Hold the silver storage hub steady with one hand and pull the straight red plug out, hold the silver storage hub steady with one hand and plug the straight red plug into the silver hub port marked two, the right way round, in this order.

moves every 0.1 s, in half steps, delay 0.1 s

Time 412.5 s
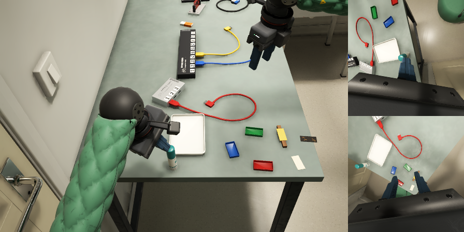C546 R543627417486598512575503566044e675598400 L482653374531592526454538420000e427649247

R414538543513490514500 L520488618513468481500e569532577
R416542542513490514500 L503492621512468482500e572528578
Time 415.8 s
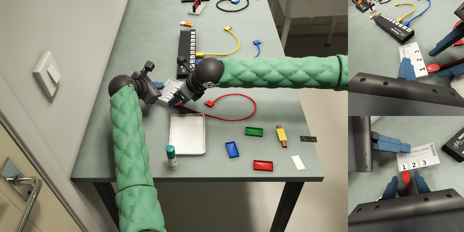C546 R483683447447576536556500583044e636630397 L473679461546557568556541428000e474651299

R491524500 L498516496
R496514500 L501512497
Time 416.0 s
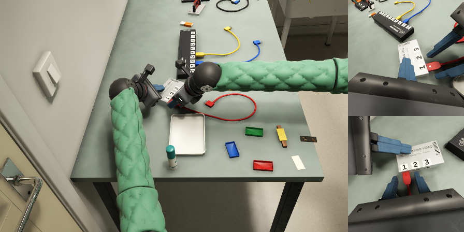C546 R482686447447577536557500582044e634632397 L472682461546557568556541428000e475652299

R497510499 L503512497
R497504499 L500516496
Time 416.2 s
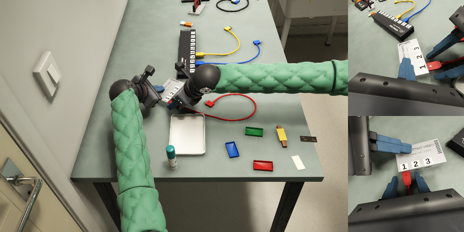C546 R482688447447577536557500582044e634633396 L472682461546557568556541428000e475652299

R497504499 L500522496499500498500
L500524496
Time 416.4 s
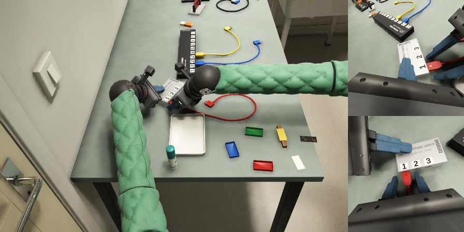C546 R482688447447576537557500582044e633633396 L472682461546556569556542428000e475652299

hold
hold
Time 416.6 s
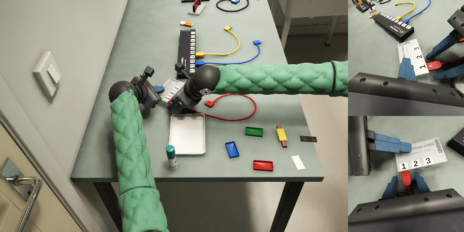C546 R482689448447576537557500582044e633633396 L472682461547555569556542429000e476652299

R497496499500500500460
R499496498500500500460
R499496498500500500460
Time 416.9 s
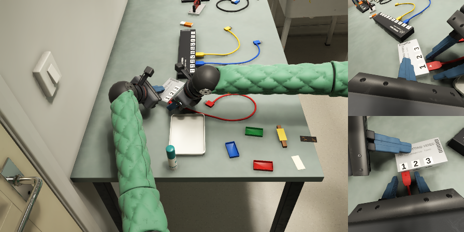C546 R482689448447577536557500582044e632633396 L472682461547555569556542429000e476652299

R499498498500500500466
hold
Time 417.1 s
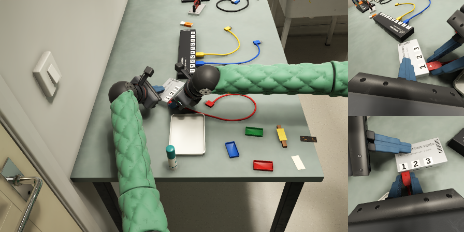C546 R482689448447577536557500582020e633633396 L472682461547555569556542429000e476652299

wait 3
R502496495
R505496491
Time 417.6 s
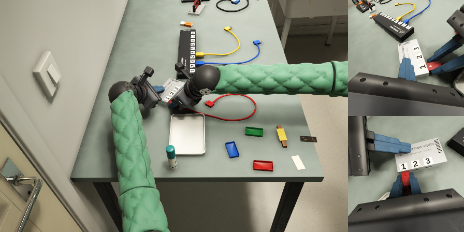C546 R482689448447576537557500582020e633633396 L472682461547555569556541429000e476652299

R510496489
R515496485
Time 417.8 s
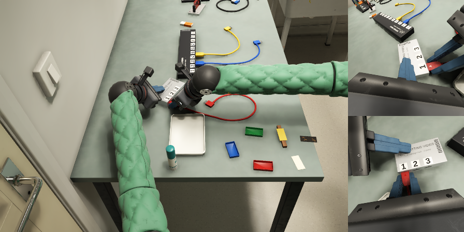C546 R482689448447576537557500582020e633633396 L472682461547555569556541428000e476652299

R520496480
R522496481e513510494
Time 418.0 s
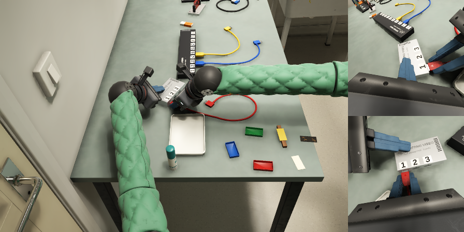C546 R483689447447576537557500582020e634633396 L472682461547555569556541428000e476652299

R522496490
R522500501
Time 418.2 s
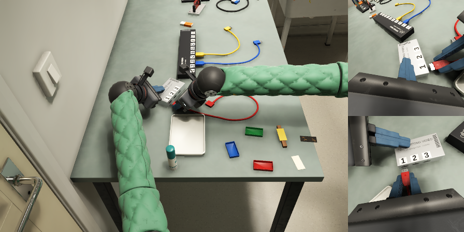C546 R486688445447576536557500582020e637634395 L472682461547555569556542429000e476652299

R520498511
R516498517
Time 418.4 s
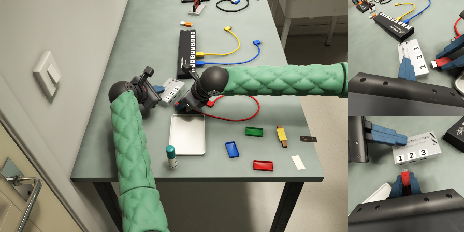C546 R488689445447576536557500582020e639634395 L472682461547555569556542429000e476652299

R512496523
R506496524
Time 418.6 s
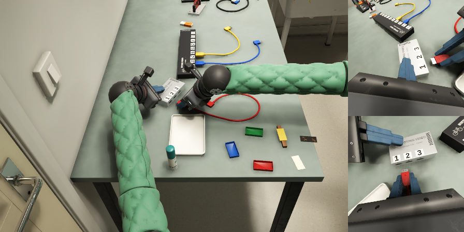C546 R490689447447576536557500582020e640633395 L472682461547555569556542429000e476652299

R498498521
R490498513
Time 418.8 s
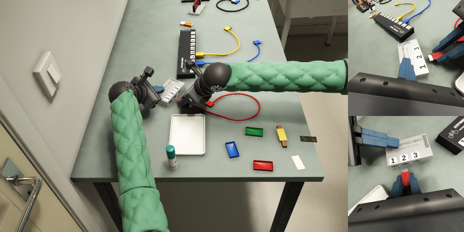C546 R490688450447576536557500582020e640633396 L472682461547555569556541429000e476652299

R490498507
R493498503
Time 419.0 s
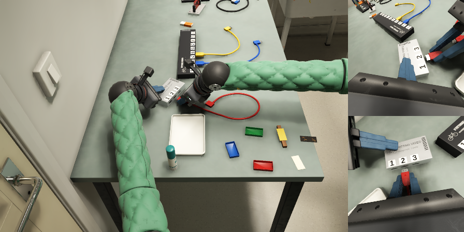C546 R489688452447576536557500582020e639632396 L472682461547555569556541429000e476652299

hold
hold
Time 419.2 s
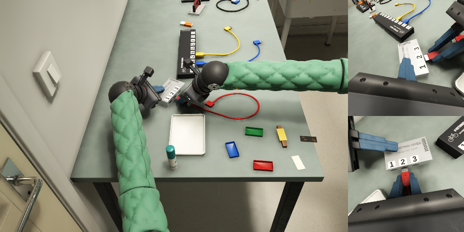C546 R488689452447577536557500582020e638632396 L472682461547555569556541429000e476652299

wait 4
R497498497
hold
hold
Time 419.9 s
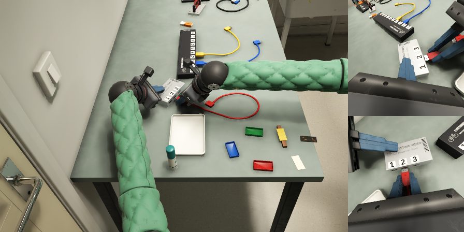C546 R488689452447576536557500582020e638633396 L472682461547555569556541429000e476652299

hold
R502496499
R501496502
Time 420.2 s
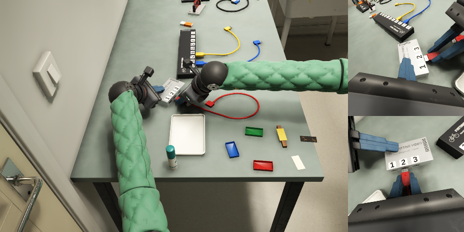C546 R488689452447577536557500582020e638633396 L472682461547555569556541429000e476652299

hold
R496498502
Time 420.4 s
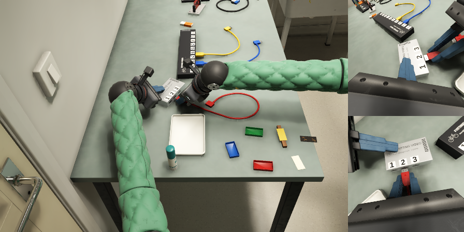C546 R488688452447576536557500582020e638632396 L472682461547555569556541429000e476652299

R495498502
R493498503
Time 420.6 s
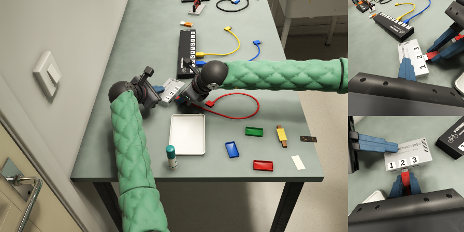C546 R488689453447577536557500582020e638632396 L472682461547555569556541429000e476652299

R491496504
R489496505
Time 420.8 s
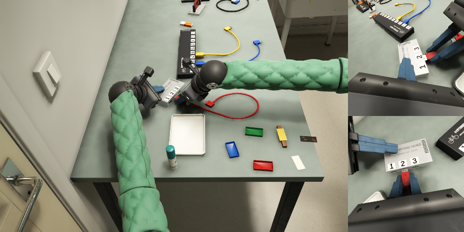C546 R488689453447577536557500582020e637632396 L472682461547555569556541429000e476652299

R487496506
R488498508
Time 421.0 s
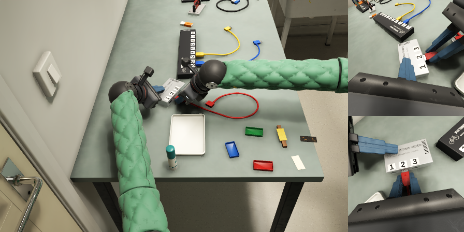C546 R487689453447577536557500582020e636632396 L472682461547555569556542429000e476652299

R486498508 L503524497
R484498509
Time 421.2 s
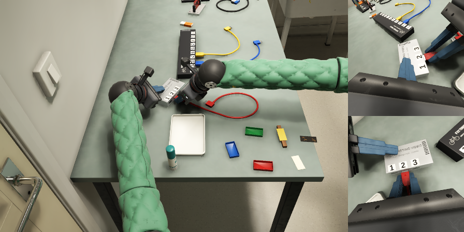C546 R487689453448577536557500582020e635632397 L472682461547555569556542429000e476652300

hold
hold
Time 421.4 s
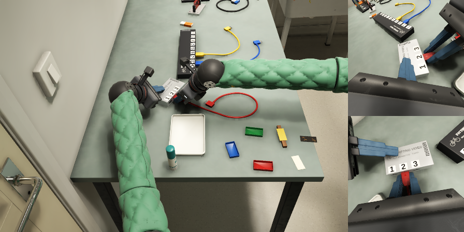C546 R486689454448577536557500582020e635632397 L472682461547555569556542429000e476652300

R495498502
R499498498
R501498497
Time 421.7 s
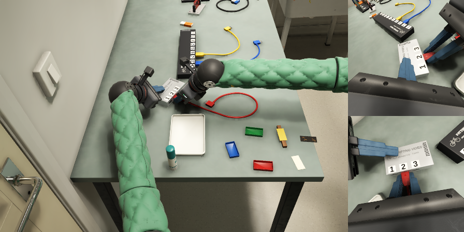C546 R486689454447577536557500582020e635632397 L472682461547555569556542429000e476652300

R503496497
L500524496
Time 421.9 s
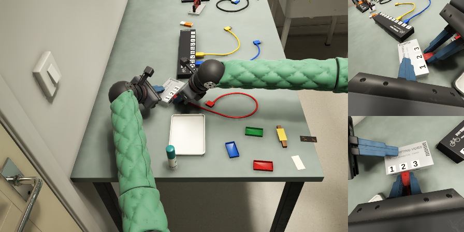C546 R486689454447577536557500582020e635632397 L472682461547555569556541429000e476652299

hold
R502496495
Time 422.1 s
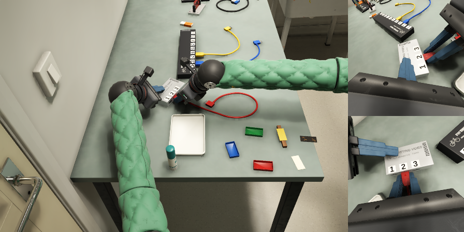C546 R486689454447576536557500582020e635632397 L472682461547555569556541429000e476652299

hold
R501496497
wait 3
R499498498
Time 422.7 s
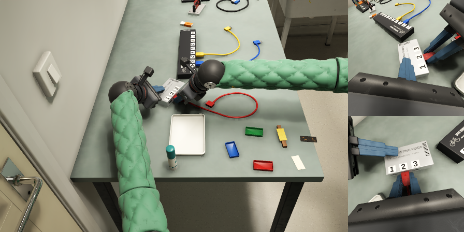C546 R486689454447576536557500582020e635632396 L472682461547555569556541429000e476652299

hold
hold
L503524497
R501498497500500500524
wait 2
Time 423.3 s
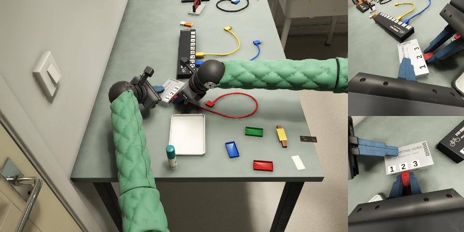C546 R486689454447576537557500582020e635632396 L472682461547555569556541429000e476652299

hold
R499496498
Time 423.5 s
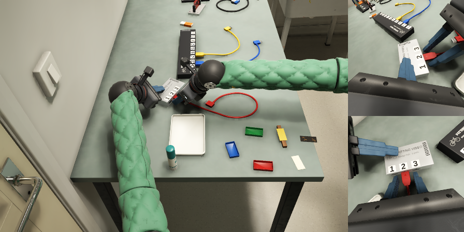C546 R486689454447576536557500582044e635632396 L472682461547555569556541429000e476652299

R501490497 L502514495
R506478493 L503502497
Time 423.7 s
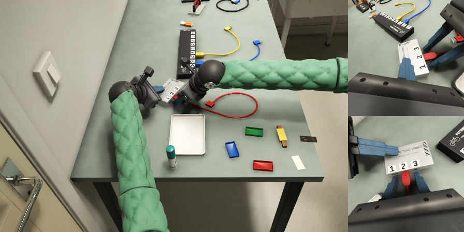C546 R486689454447576536557500582044e635632396 L472682461547555569556542429000e476652299

R513460490 L499478492
R519442485 L495452485499500503540
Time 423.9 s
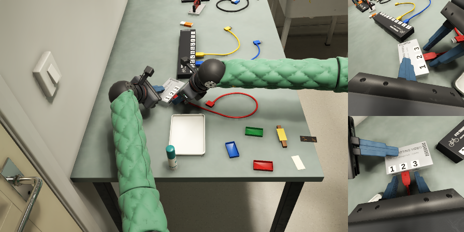C546 R487687454447576536557500582044e636632397 L472682461547556569556541428000e476652299

R522424479 L491424480501502502540
R525414478 L489414474500502500540
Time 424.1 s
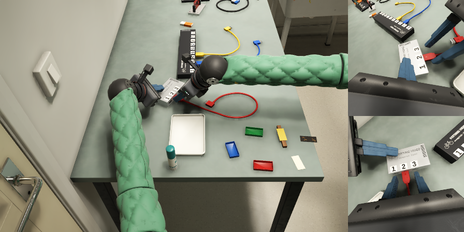C546 R488683453447576536557500582044e639629398 L472679460546557568556541428000e474653298

R522424479 L488422477500500500540
R518440486 L490442483500500500523
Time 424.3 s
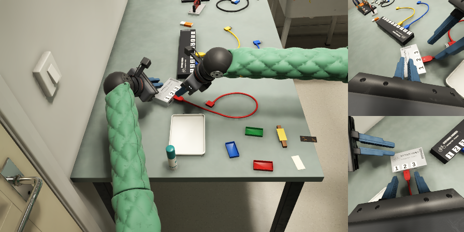C546 R491674451447576537557500582044e643626399 L471670458546557568555541428021e472653296

R509462490 L493464490
L496482495
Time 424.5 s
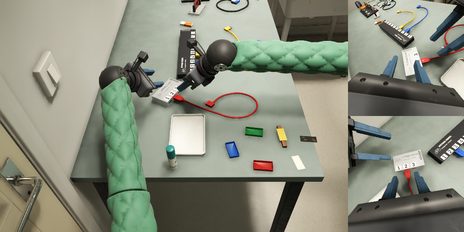C546 R493666449447576537557500582044e646622400 L470663456546557568556541428044e469652295

hold
hold
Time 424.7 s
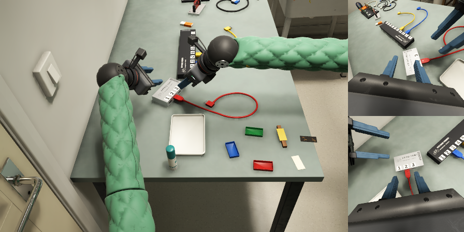C546 R493666449447576536557500582044e646622400 L469662456546557568555541428044e469652296

R500496496
hold
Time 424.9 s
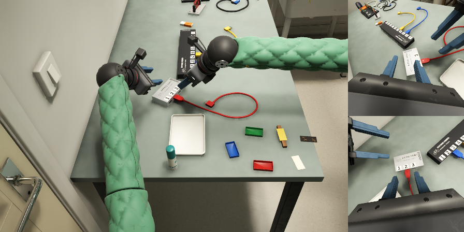C546 R493666449447576536557500582044e646622400 L469663456546557568555541428044e469652295

hold
R501496497 L500498496
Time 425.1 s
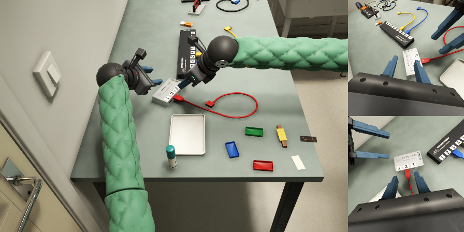C546 R493666449447576536557500582044e646622400 L469662456546557568555541428044e469652295

R501496497
hold
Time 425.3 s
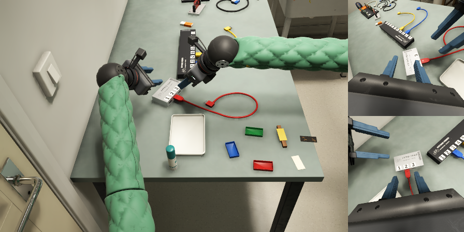C546 R494665449447576536557500582044e646622400 L470663456546557568555541428044e469652295

hold
hold
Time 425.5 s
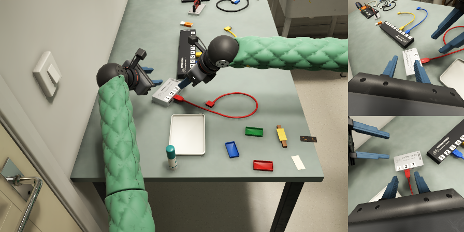C546 R494665449447576536557500582044e646622400 L469663456546557568555541428044e469652295

hold
hold
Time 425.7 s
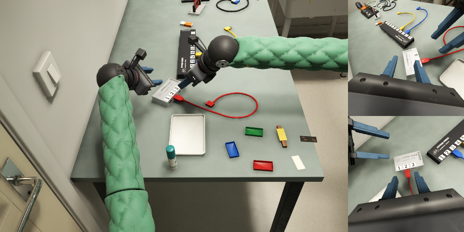C546 R494665449447576536557500582044e646622400 L470663456546557568555541428044e469652295

hold
hold
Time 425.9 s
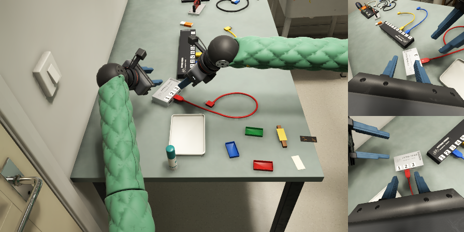C546 R494665449447576536557500582044e646622400 L470663456546557568555541428044e469652295

hold
hold
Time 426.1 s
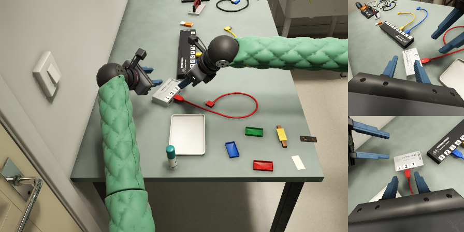C546 R494665449447576536557500582044e646622400 L470663456546557568555541428044e469652295

done
